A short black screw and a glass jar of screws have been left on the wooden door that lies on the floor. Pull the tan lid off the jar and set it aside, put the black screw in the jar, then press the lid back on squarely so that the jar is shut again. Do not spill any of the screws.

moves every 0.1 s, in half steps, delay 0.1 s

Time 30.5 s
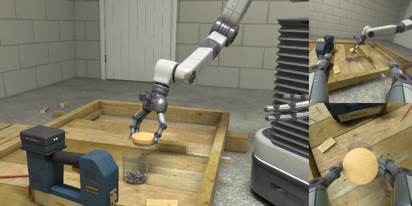C514 R494591503470589466424500565076t500452645i512546646m488545646e574505589 L584548450423518561560490579126t500575645i512426647m488426647e702481390

R471504465506500497500e465502449
R468508463506500495500
R475512472
R491518485502500498500
R500512496
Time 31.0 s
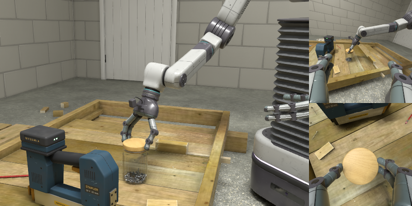C514 R487594495473591469424500565076t500452645i512546646m488545646e567506577 L584548450423518561560490579126t500575645i512426647m488426647e702481390

hold
R500498502
hold
hold
hold
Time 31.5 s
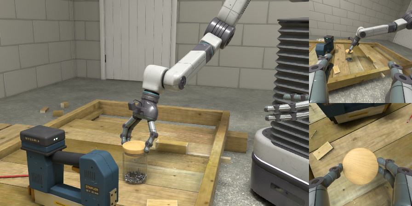C514 R487595495473591470424500565076t500452645i512546646m488545646e566506576 L584548450423518561560490579126t500575645i512426647m488426647e702481390

hold
hold
R500502502
R500508502
R502512500
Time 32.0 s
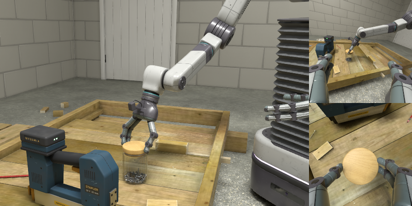C514 R487596495473591470424500565076t500452645i512546646m488545646e566506575 L584548450423518561560490579126t500575645i512426647m488426647e702481390

R502510500
R500506502
hold
hold
hold
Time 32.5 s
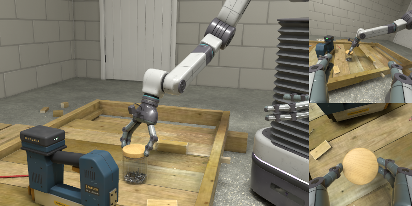C514 R487599495473591470424500565076t500452645i512546646m488545647e566506574 L584548450423518561560490579126t500575645i512426647m488426647e702481390

hold
hold
R500502500
R500506500
R500508502
